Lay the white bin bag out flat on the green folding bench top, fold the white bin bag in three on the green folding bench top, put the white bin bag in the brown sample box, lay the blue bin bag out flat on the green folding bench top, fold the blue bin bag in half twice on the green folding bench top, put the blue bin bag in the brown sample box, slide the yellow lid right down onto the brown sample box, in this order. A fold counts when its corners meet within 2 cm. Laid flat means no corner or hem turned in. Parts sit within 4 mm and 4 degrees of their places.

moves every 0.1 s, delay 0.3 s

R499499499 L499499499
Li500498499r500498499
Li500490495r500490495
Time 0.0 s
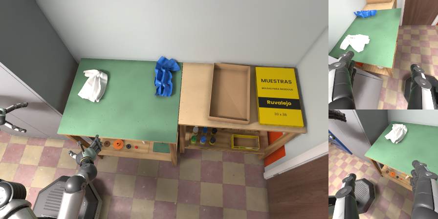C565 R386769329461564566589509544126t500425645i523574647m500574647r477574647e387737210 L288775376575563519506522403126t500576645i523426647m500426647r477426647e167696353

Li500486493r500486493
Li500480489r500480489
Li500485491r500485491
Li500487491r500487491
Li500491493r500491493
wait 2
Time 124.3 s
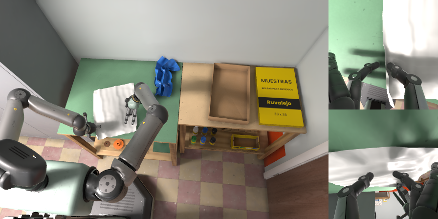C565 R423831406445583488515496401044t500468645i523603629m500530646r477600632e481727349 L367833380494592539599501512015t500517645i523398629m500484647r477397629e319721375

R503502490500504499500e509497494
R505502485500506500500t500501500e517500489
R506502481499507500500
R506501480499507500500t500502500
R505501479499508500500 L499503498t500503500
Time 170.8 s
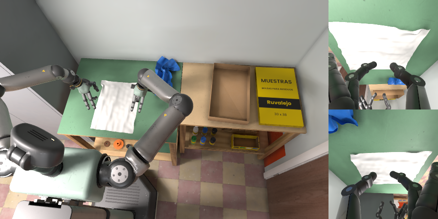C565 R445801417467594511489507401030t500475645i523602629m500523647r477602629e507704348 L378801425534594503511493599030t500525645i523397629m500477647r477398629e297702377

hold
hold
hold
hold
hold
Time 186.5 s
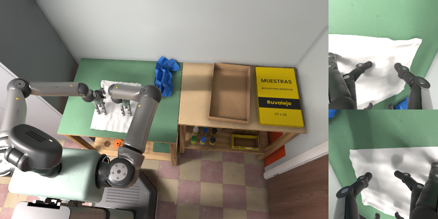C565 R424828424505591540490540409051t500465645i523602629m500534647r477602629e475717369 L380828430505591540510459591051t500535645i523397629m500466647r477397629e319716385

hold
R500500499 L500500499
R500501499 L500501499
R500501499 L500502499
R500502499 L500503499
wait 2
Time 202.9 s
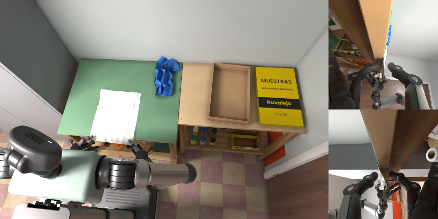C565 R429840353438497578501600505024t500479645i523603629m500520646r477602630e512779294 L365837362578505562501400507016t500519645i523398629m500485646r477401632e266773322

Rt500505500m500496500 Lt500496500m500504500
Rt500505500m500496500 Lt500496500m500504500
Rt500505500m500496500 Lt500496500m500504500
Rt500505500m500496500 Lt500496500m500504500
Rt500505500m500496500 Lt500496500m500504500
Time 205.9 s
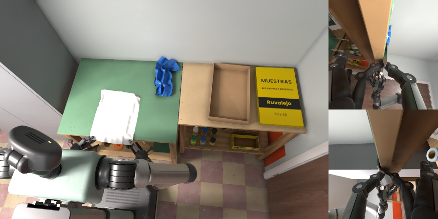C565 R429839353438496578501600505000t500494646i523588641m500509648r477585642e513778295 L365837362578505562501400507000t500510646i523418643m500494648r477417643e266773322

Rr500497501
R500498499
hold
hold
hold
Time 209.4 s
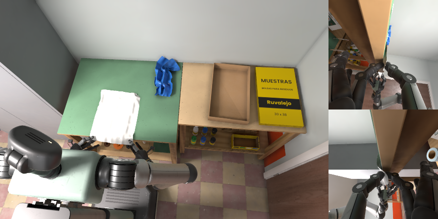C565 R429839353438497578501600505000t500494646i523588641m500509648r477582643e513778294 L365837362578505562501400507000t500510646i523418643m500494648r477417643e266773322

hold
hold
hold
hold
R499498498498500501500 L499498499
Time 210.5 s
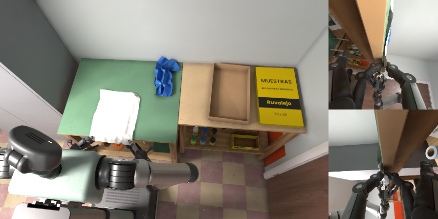C565 R428837352438500578500600500000t500494646i523587641m500509648r477581643e515776294 L364836361578505562501400507000t500510646i523418643m500494648r477419643e265772322

R492492491495500500500i500497502 L492492492495500501500i500501500r500501500
R494494494496500500500i500495502 L494494494
R496496496i500496502 L497496496498500500500
Ri500498501 L498498497
Ri500498501
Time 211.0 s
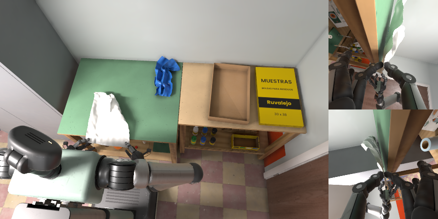C565 R424833348438511578499599485000t500494646i523583643m500509648r477578645e519770293 L360832356578511562502401515000t500509646i523422645m500493648r477422645e260765320

hold
Ri500499500
Ri500499500 Li500501500
hold
hold
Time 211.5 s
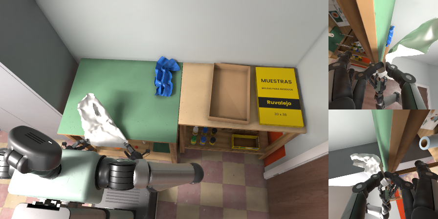C565 R423832347438512577499599483000t500494646i523578645m500509648r477578645e520769293 L359831355578512562502401517000t500509646i523422645m500493648r477422645e258764320

hold
hold
hold
hold
hold
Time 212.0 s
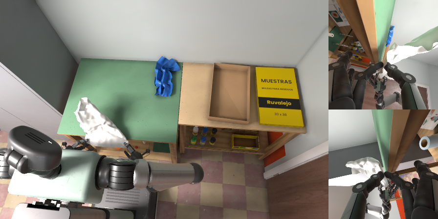C565 R423832347438512577499599483000t500494646i523577645m500509648r477578645e520769293 L359831355578512562502401517000t500509646i523423645m500493648r477422645e258764320

hold
hold
hold
hold
hold
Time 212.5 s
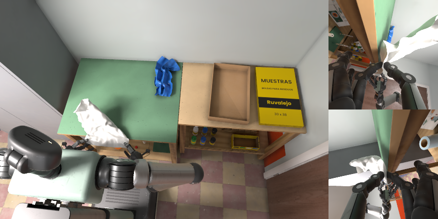C565 R423832347438512577499599483000t500494646i523577645m500509648r477578645e520769293 L359831355578512561502401517000t500509646i523423645m500493648r477422645e258764320

hold
hold
hold
hold
hold
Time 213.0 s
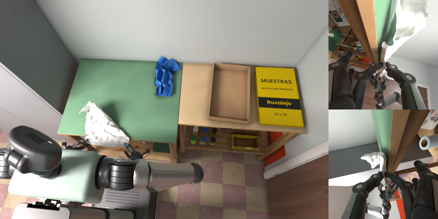C565 R423832347438512577499599483000t500494646i523577645m500509648r477578645e520769293 L359831355578512562502401517000t500509646i523423645m500493648r477422645e258764320

hold
hold
hold
hold
hold
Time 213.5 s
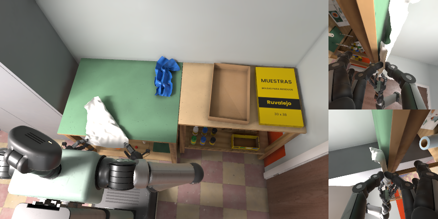C565 R423832347438512577499599483000t500495646i523577645m500509647r477578645e520769293 L359831355578512562502401517000t500509646i523423645m500493648r477422645e258764320

hold
hold
hold
hold
hold
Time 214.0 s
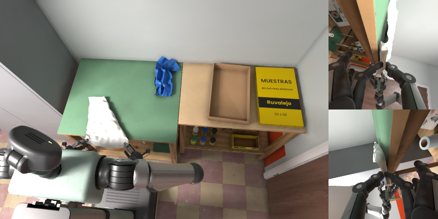C565 R423832347438512577499599483000t500495646i523577645m500509647r477578645e520769293 L359831355578512562502401517000t500509646i523423645m500493648r477422645e258764320

hold
hold
hold
hold
hold
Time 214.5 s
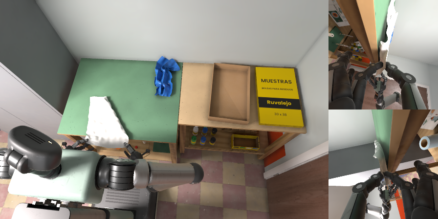C565 R423832347438512577499599483000t500495646i523577645m500509647r477578645e520769293 L359831355578512562502401517000t500509646i523423645m500493648r477422645e258764320

hold
hold
hold
hold
hold
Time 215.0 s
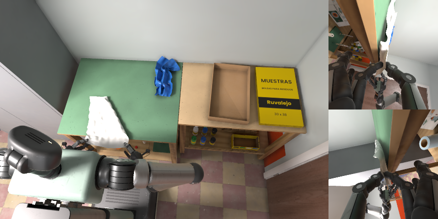C565 R423832347438512577499599483000t500495646i523577645m500509647r477578645e520769293 L359831355578512562502401517000t500509646i523423645m500493648r477422645e258764320

hold
hold
hold
hold
hold
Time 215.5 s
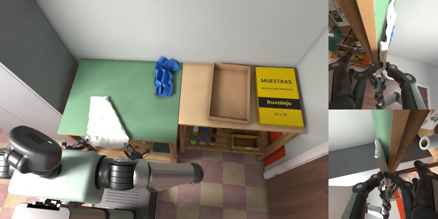C565 R423832347438512577499599483000t500495646i523577645m500509647r477578645e520769293 L359831355578512562502401517000t500509646i523423645m500493648r477422645e258764320

hold
hold
hold
hold
hold
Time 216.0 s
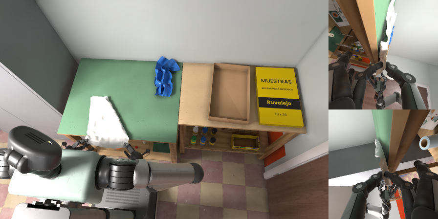C565 R423832347438512577499599483000t500495646i523577645m500509647r477578645e520769293 L359831355578512562502401517000t500509646i523423645m500493648r477422645e258764320

hold
hold
hold
hold
hold
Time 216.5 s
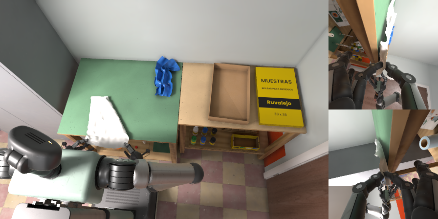C565 R423832347438512577499599483000t500495645i523577645m500509647r477578645e520769293 L359831355578512562502401517000t500509646i523423645m500493648r477422645e258764320

hold
hold
hold
hold
hold
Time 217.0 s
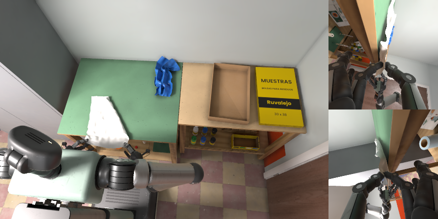C565 R423832347438512577499599483000t500495645i523577645m500509647r477578645e520769293 L359831355578512562502401517000t500509646i523423645m500493648r477422645e258764320

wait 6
R500496500498499501500 L500497501498501500500
R501493503495498502500 L501494503495502500500
R502489507491497502500 L501489507491504500500
R503484509488495503500 L501484509488505500500
R503480511486494504500 L501479512486505500500
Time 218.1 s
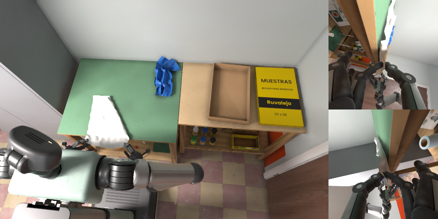C565 R423831347437513577498598482000t500495645i523577645m500509647r477578645e520769293 L359831356578513561502402518000t500509646i523423645m500493648r477422645e258763320

R504477513484495504500 L501477514484505500500
R505474516483496503500 L502475516483505501500
R504474518483497502500 L503475517483504502500
R504472521483499502500 L503473520483502502500
R505471522482501501500 L503471522482500503500
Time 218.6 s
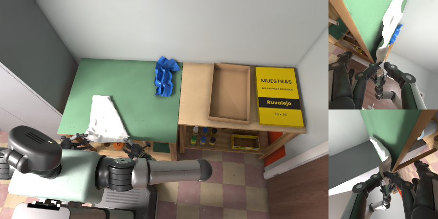C565 R424823353430526567494591459000t500495645i523577645m500509647r477578645e529752294 L360822361583526550504409541000t500509646i523423645m500493649r477422645e251747321

R506471523482501500500 L504471523483500503500
R506470524482501500500 L504471523483500503500
R506470524482501501500 L504471523482499503500
R505471523483501501500 L504471522483499503500
R506470522483501500500e500486519 L504470522484500503500
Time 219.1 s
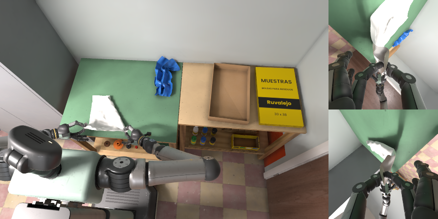C565 R427808365429544555493573432000t500495645i523577645m500509647r477578645e534736292 L362808373583543536508427568000t500509646i523423645m500493648r477422645e247732319

R505469521484501500500 L505469521485500503500
R505467521486502500500 L505468520487499504500
R505466519487501500500 L505466519488499504500e509492526
R505464518488501500500 L506464518489499503500
R504465518489500500500 L506465518489500503500
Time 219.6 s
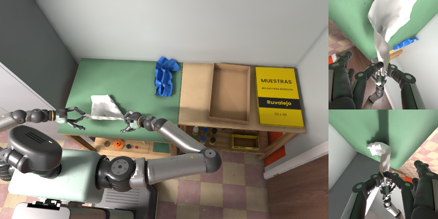C565 R430792378430559539491547412000t500495645i523577645m500509647r477578645e534728299 L364792385580557521510453588000t500509646i523423645m500493648r477422645e249728326

R504464519489500500500 L506464518489500504500
R504464518489500500500 L506464518490500504500
R504464516490500500500 L505465516490500503500
R504465513491501500500 L504465513491499503500
R503465509493500500500e492482518 L504464509494499502500
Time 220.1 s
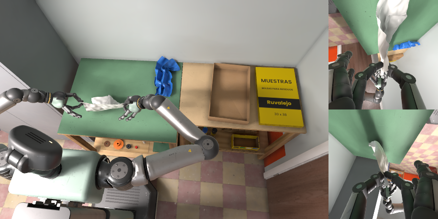C565 R433773389430567526489526404000t500495645i523577645m500509647r477578645e531722311 L366773396575565509511474596000t500509646i523423645m500493648r477422645e254724340

R502464507495500500500 L504464507495500502500
R501464505495500500500 L503465505495500502500
R501466504496500500500 L502466504496500501500
R501468504496500500500 L502468504497500501500
R501472503497500501500 L502472503497500501500
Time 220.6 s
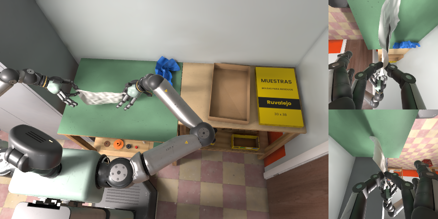C565 R435754396431570516489511401000t500495645i523577645m500509647r477578645e527713321 L368754403572569500511489599000t500509646i523423645m500493648r477422645e262716352

R501480502498500501500 L501479502
R501487500 L501487500499500501500
R500493499 L500493499
L500498499
Le501496500
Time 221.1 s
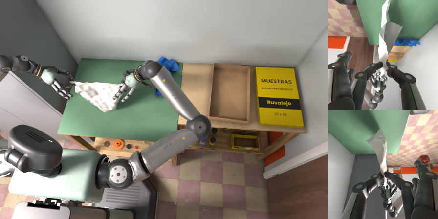C565 R436739399430571511488504401000t500495645i523577645m500509647r477578645e524707327 L369739406571570495511496599000t500509646i523423645m500493648r477422645e268710358

hold
hold
hold
hold
hold
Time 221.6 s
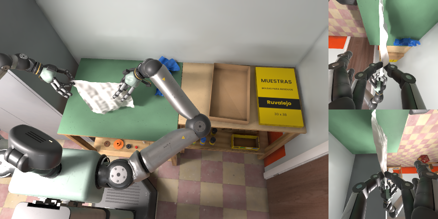C565 R436737399430571511489504401000t500495645i523577645m500509647r477578645e524706327 L369737406570571495511496599000t500509646i523423645m500493648r477422645e268707358

hold
hold
hold
hold
hold
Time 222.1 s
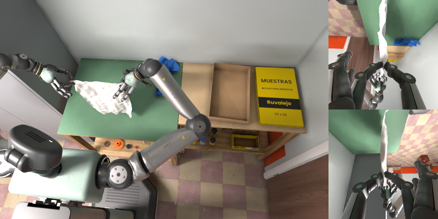C565 R436737399430571511489504401000t500495645i523577645m500509647r477578645e524706327 L369737406570571495511496599000t500509646i523423645m500493648r477422645e268708358

hold
hold
hold
hold
hold
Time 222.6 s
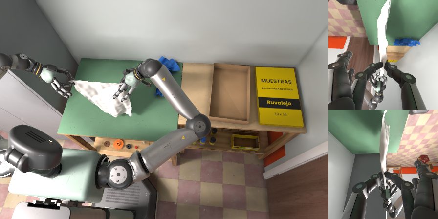C565 R436737399430571511489504401000t500495645i523577645m500509647r477578645e524706327 L369737406570571495511496599000t500509646i523423645m500493648r477422645e268708358

hold
hold
hold
hold
hold
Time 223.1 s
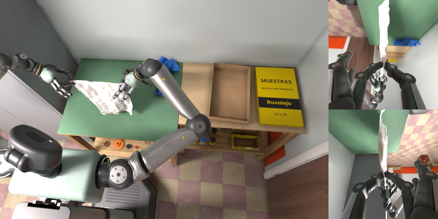C565 R436737399430571511489504401000t500495645i523577645m500509647r477578645e524706327 L369737406570571495511496599000t500509646i523423645m500493648r477422645e268708358

hold
hold
hold
hold
hold
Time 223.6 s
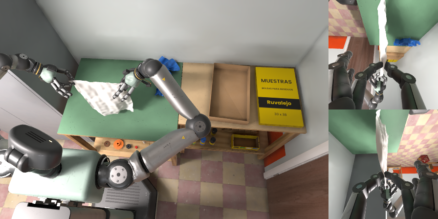C565 R436737399430571511489504401000t500495645i523577645m500509647r477578645e524706327 L369737406570571495511496599000t500509646i523423645m500493648r477422645e268708358

hold
hold
hold
hold
hold
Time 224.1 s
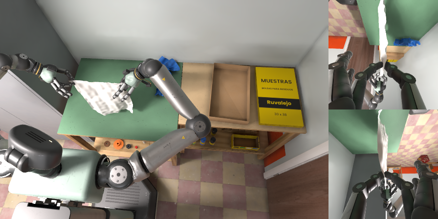C565 R436737399430571511489504401000t500495645i523577645m500509647r477578645e524706327 L369737406570571495511496599000t500509646i523423645m500493648r477422645e268708358

hold
hold
hold
hold
hold
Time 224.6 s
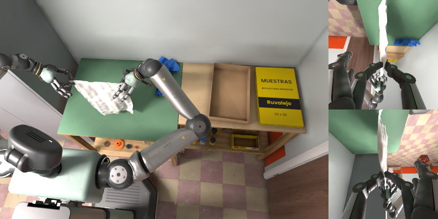C565 R436737399430571511489504401000t500495645i523577645m500509647r477578645e524706327 L369737406570571495511496599000t500509646i523423645m500493648r477422645e268708358

hold
hold
hold
hold
R500499503 L500500503
